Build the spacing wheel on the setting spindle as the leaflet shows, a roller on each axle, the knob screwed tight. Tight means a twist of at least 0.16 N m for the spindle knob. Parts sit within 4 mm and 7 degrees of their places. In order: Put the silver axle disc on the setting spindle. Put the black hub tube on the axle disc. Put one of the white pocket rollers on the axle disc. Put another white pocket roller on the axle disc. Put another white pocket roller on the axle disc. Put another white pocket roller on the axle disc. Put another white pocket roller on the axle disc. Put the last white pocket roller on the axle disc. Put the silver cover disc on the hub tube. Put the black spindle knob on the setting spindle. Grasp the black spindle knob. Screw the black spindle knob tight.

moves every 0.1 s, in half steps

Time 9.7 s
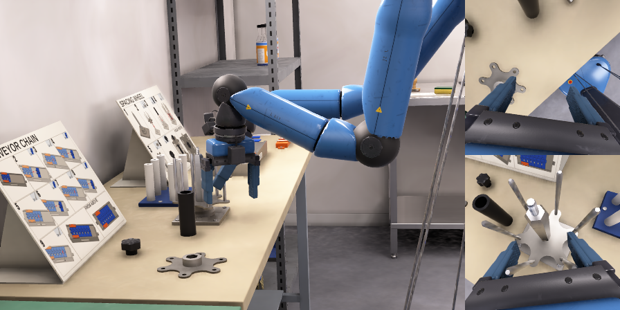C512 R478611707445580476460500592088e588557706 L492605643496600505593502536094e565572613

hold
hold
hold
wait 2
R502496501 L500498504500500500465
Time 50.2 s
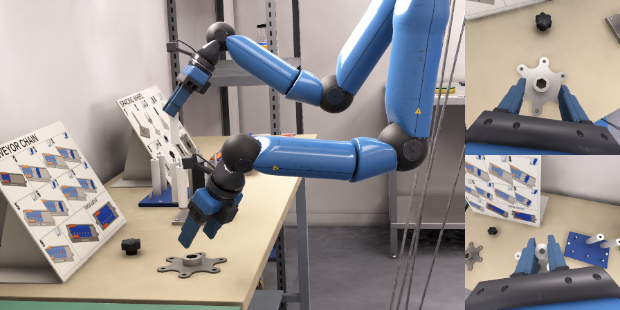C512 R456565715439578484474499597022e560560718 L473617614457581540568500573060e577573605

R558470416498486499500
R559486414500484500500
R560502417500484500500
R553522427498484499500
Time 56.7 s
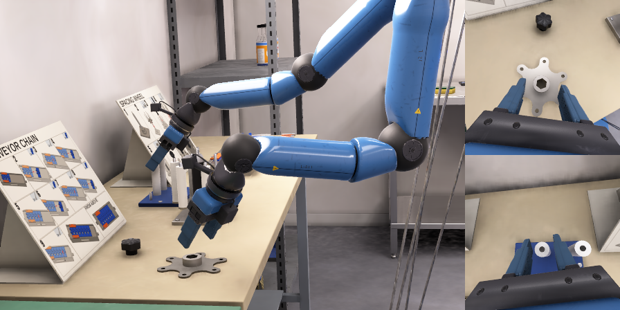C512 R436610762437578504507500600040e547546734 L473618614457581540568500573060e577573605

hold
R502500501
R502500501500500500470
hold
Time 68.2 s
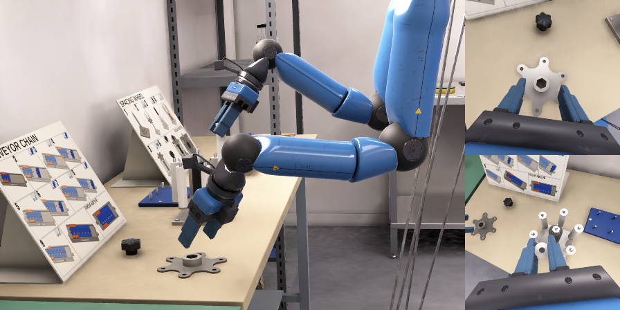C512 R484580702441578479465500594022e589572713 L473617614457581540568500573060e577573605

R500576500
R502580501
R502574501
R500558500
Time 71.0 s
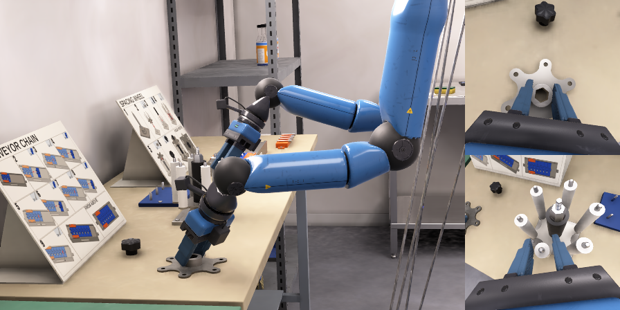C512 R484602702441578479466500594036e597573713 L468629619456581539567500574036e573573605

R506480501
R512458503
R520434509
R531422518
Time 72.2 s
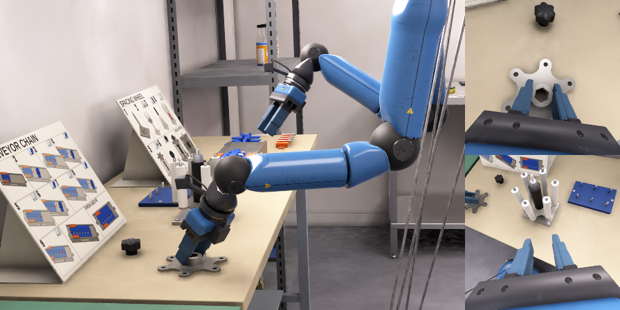C512 R516583724441577478465500594036e617573709 L468627619456581539567500574036e573573605

R520498515 L501438529500506500500
L501426553500510500500
L503424569502512501500
L504428576502514501500
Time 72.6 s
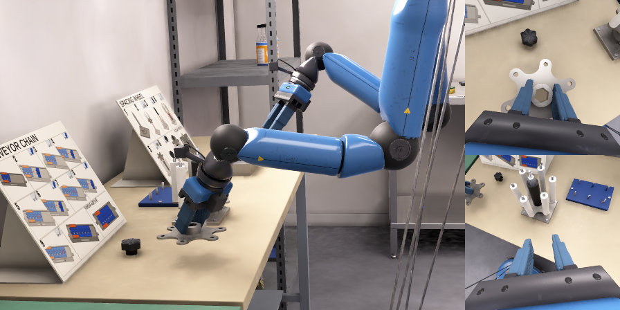C512 R519583726441578479465500594036e618573708 L469613629459581542572500570036e573573607

L502430580500514500500
L502432580500514500500
L502432580502514501500
L502434580502514501500
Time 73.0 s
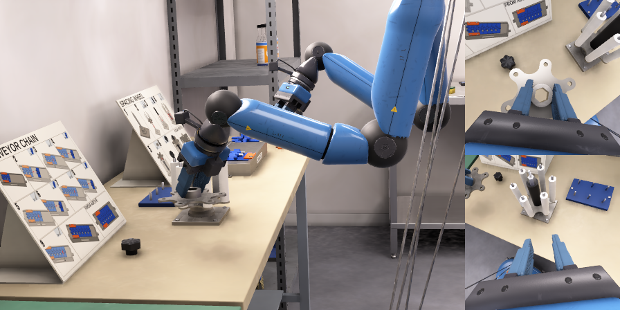C512 R519583726441578479466500594036e618573708 L469598647464581546579500562036e567572610

L503438584500516500500
L505444589500516500500
L503450593502514501500
L503456593502514501500
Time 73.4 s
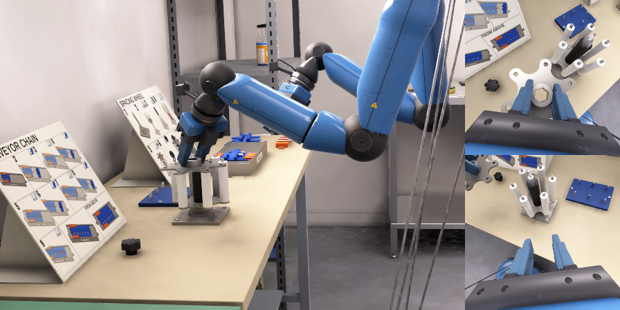C512 R519583726441578479466500594036e618573708 L470586666469581550585500552036e559569615

L504464596500516500500
L505472598500516500500
L504478600500514500500
L506484601502514501500
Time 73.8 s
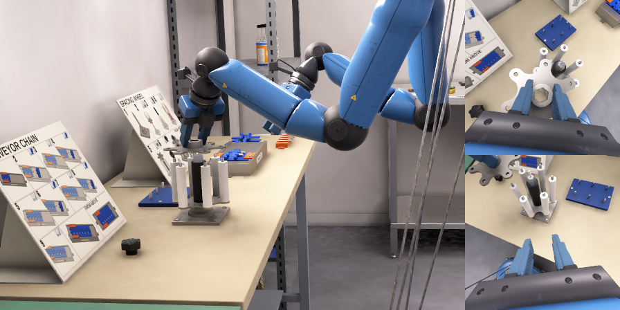C512 R519583726441578479466500594036e618573708 L471580688475581553591500542036e551565625

L505492598502514501500
L503500589500514500500
L503508563500512500500
L503514534502508501500
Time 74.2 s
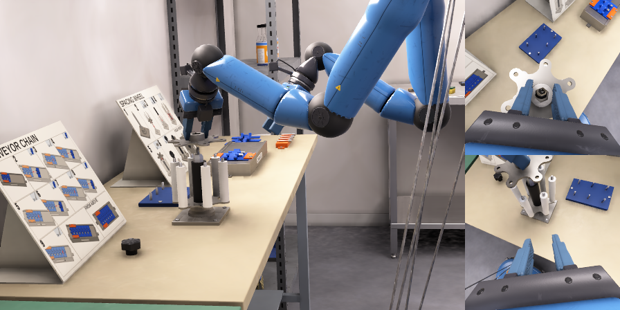C512 R519583726441578479466500594036e618573708 L472580708481581555595500532036e546560634

L502510512
L502502501
hold
L501498498
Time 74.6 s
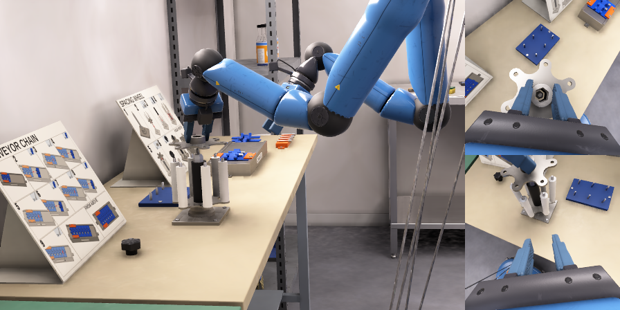C512 R519583726441578479466500594036e618573708 L472582709482581556595500531036e546560634

hold
hold
hold
R502500501
hold
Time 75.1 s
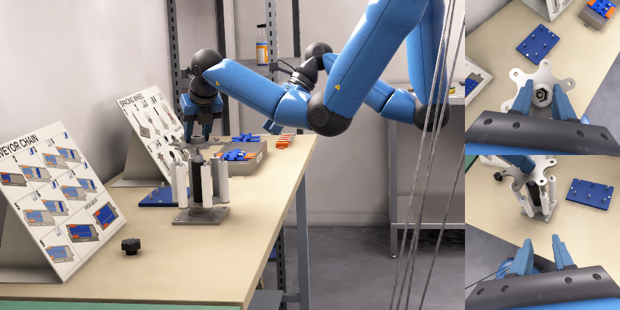C512 R519583726441578479466500594036e618573708 L472582709482581556595500531036e546560634

hold
hold
L500512500
L500526500500502500500
L503528499
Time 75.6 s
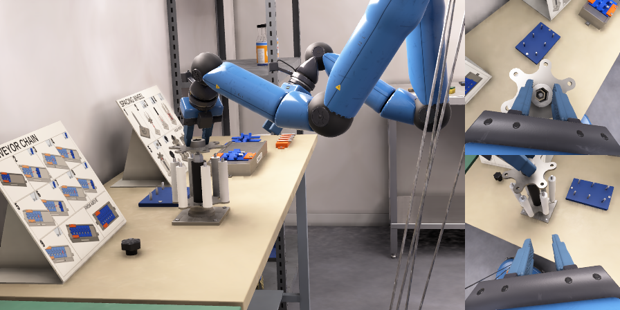C512 R519583726441578479466500594036e618573708 L472585709482581556595500531036e546560634

L501522498
L501520498
L503520499
L502518501
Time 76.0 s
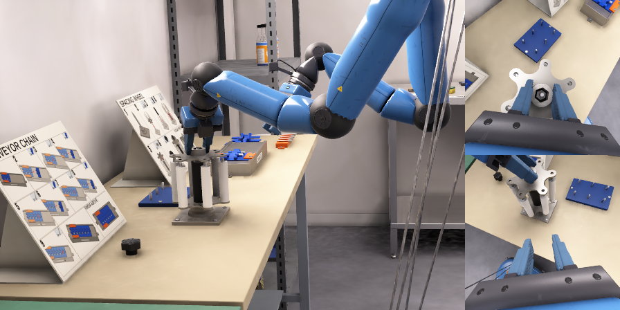C512 R519583726441578479466500594036e618573708 L472590709482581556595500530036e547561633

L501516498
L501508498
hold
hold
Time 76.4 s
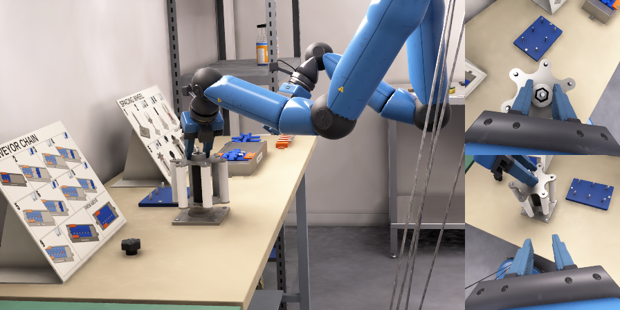C512 R519583726441578479466500594036e618573708 L472593709482581556595500530036e548561633

L501500498500500500517
hold
hold
hold
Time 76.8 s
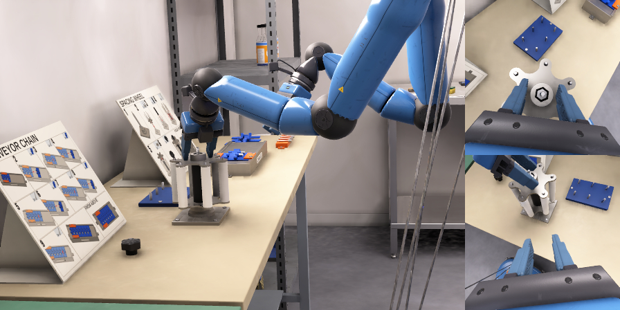C512 R519583726441578479466500594036e618573708 L472593709482581556595500530053e548561633

hold
hold
L503488499
L503468493
L498458475500496500512
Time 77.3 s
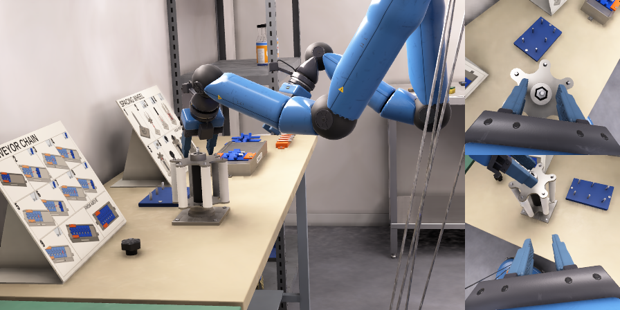C512 R519583726441578479466500594036e618573708 L472590708482581556595500530053e548561633

L488462451500488500500
L479486432500480500500
L467518420502474501500
L459542414502470501500
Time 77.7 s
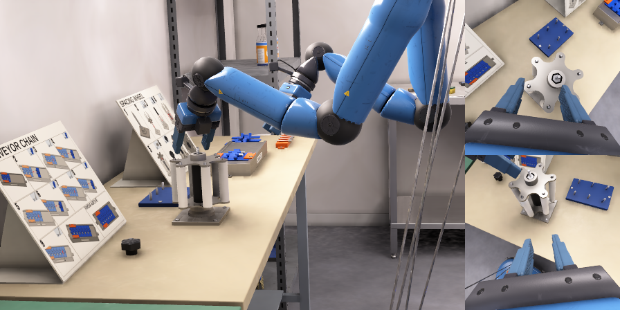C512 R519583726441578478466500594036e618573708 L467587695474580554590500543065e550564627

L457550414502468501500
L459550414501468503500
L460548413501468503500
L460548413501468503500
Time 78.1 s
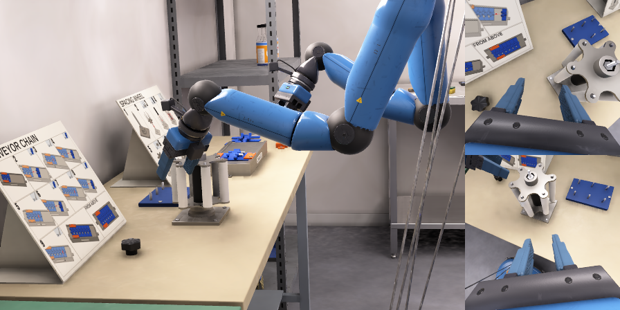C512 R519583726441578479466500594036e618573708 L458598675461579547577500564065e554567619

L460548413501468503500
L460548413500468500500
L458548412502468501500
L459546414501468503500
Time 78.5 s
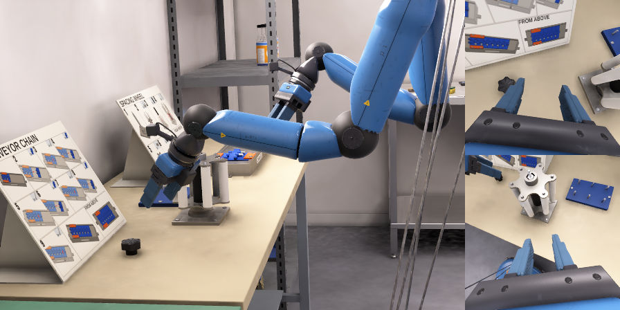C512 R519583726441578479466500594036e618573708 L449609656450578537559500581065e555568615

L463544419499470502500
L470536433499476502500
L478526451499482502500
L487514470500488500500
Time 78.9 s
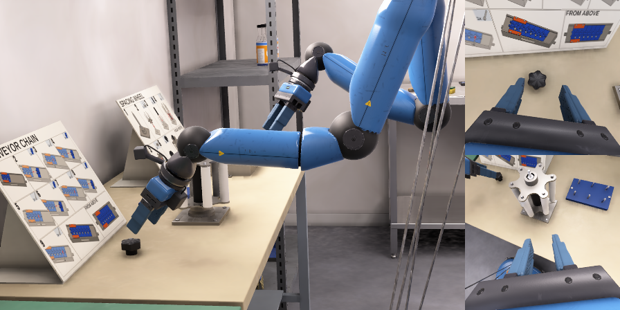C512 R519583726441578479466500594036e618573708 L442617641443578527543500590065e554568612

hold
L499500497
hold
hold
L494512504
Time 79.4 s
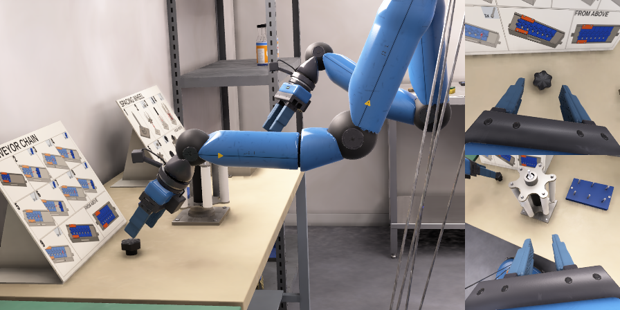C512 R519583726441578479466500594036e618573708 L441618639443578526541500591065e554568612

L485526509
L477538512
L476542511
L478536510
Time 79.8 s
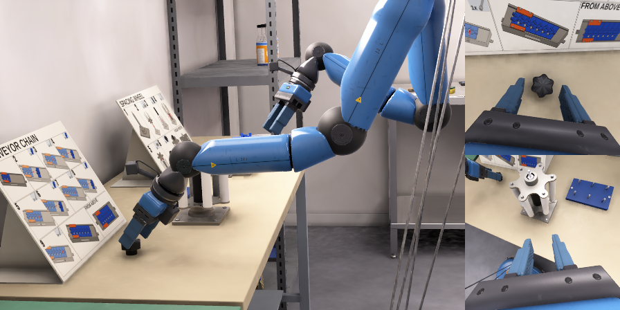C512 R519583726441578479466500594036e618573708 L437625641443578526541500591065e548565613

L486524507
L494512504
hold
hold
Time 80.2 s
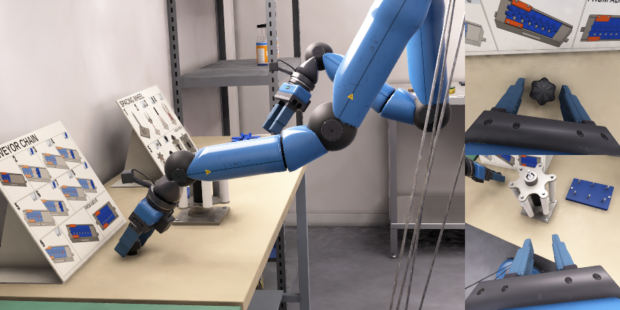C512 R519583726441578479466500594036e618573708 L435629642443578526541500591065e544563614

L502498501499500502466
hold
L500500500
hold
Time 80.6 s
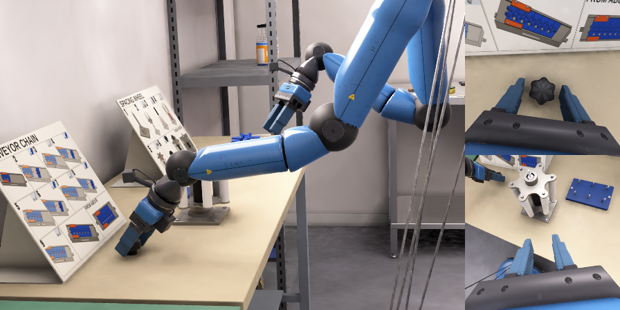C512 R519583726441578479466500594036e618573708 L435629642442578526541501591065e545564614

hold
hold
hold
hold
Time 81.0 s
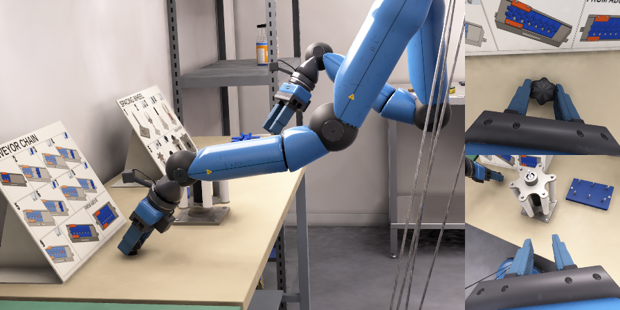C512 R519583726441578479466500594036e618573708 L435629642442578526541501591042e545563614

L500496500
L500476500
L503452503500502500500
L510428517500510500500
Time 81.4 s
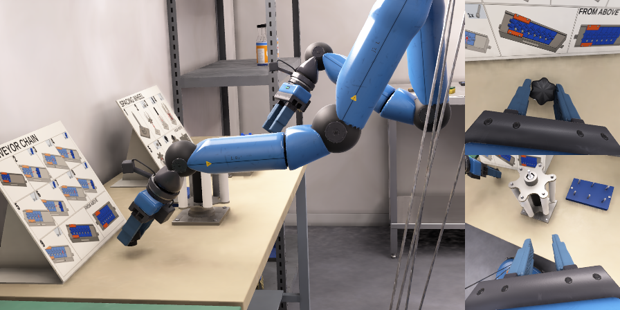C512 R519583726441578479466500594036e618573708 L435622643443578526543501590042e546564614

L520412535500516500500
L531414555501518498500
L538420567501522498500
L540422574502522501500
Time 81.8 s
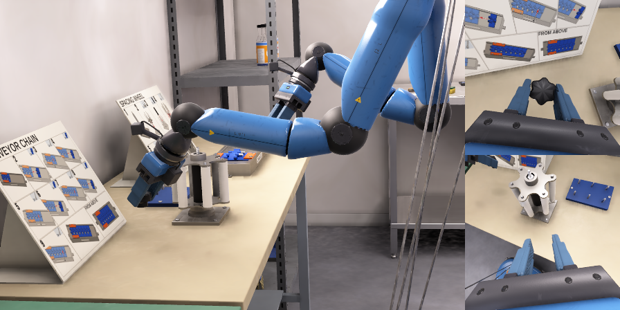C512 R519583726441578479466500594036e618573708 L442603655447578535555500583042e550566616

L541424577502522501500
L544432578500524500500
L547438582500524500500
L550446590501522498500
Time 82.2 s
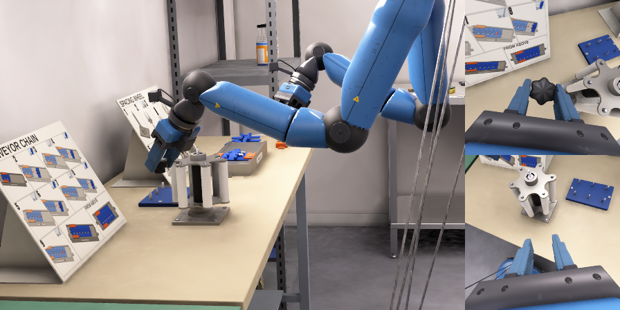C512 R519583726441578479466500594036e618573708 L452589673454577543569500573042e551566620

L553456593501522498500
L552468595500524500500
L554478596500524500500
L555486594500522500500
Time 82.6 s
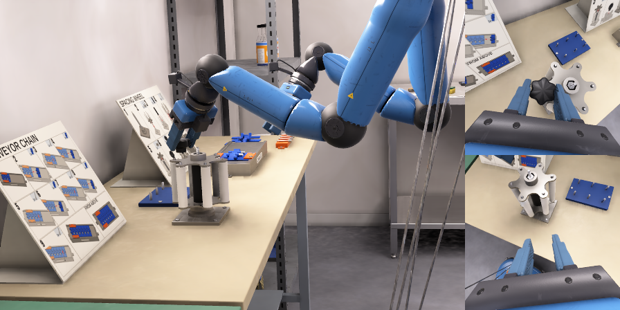C512 R519583726441578479466500594036e618573708 L464582694462578550580501560042e551565626

L553492589502520501500
L539496570503516499500
L526498546501510498500
L515498522
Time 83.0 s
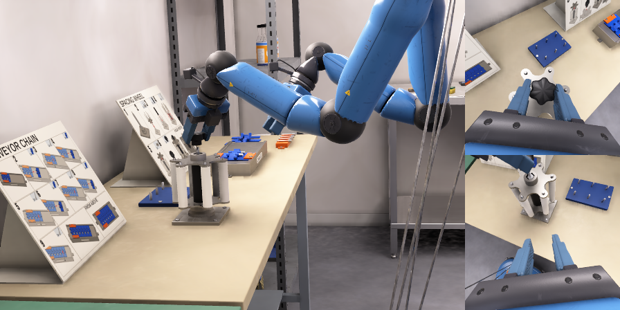C512 R519583726441578479466500594036e618573708 L472582708468578554586500552042e552563632

L505500504500502500500
hold
hold
L500498500
hold
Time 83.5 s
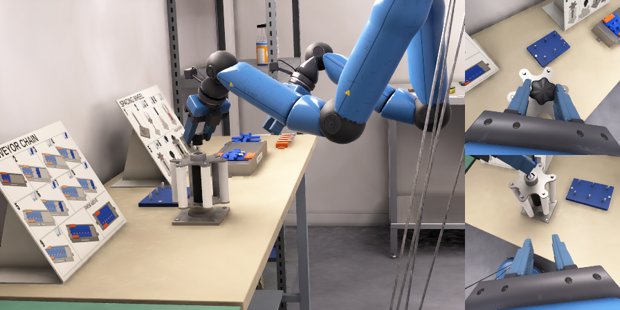C512 R519583726441578479466500594036e618573708 L472582707468578554586500551042e552563632

hold
L502498501
hold
hold
hold
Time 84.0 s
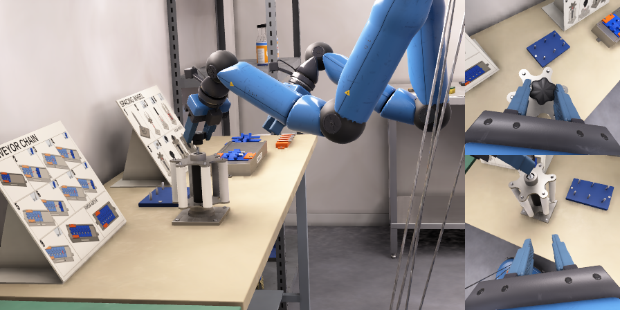C512 R519583726441578479466500594036e618573708 L472581708468578554586500551042e552563632

L500508500
L500516500
L500520500498500499500
L500518500498500499516
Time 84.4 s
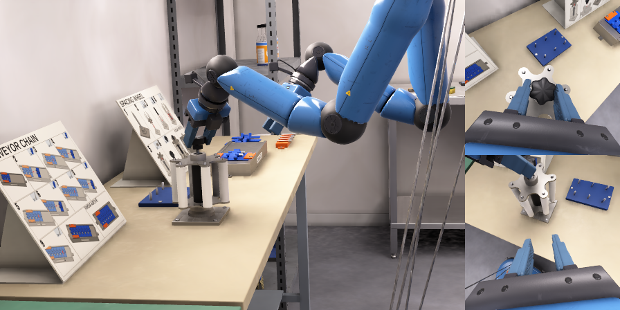C512 R519583726441578479466500594036e618573708 L472585708468578553586500551042e552564632

L500512500500500500500
hold
hold
hold
